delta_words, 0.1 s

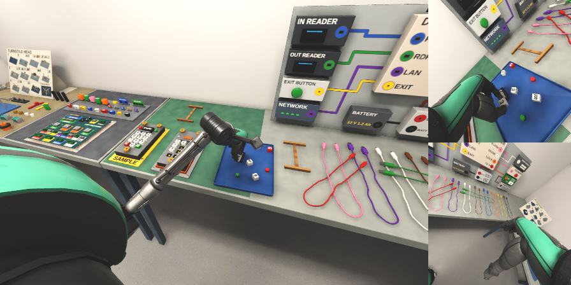R 478 143 -78, -1 100 0, 79 1 61, 96, tips 15 -12 123, 21 106 124, 4 106 125, -13 107 122, -28 104 102. L 73 434 447, 5 100 6, -52 7 -85, 5, tips 15 -32 124, 15 -61 125, 6 -44 68, -9 -40 60, -21 -39 54. Base. Camera 505, -2 64 77, 100 3 0

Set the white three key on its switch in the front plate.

R right 0 L left 32 up 15 away 19 tipaway 2 ccw 16 tipright 1 close 5t502485496i502513496m500500497r500500499l500500498 B500500500
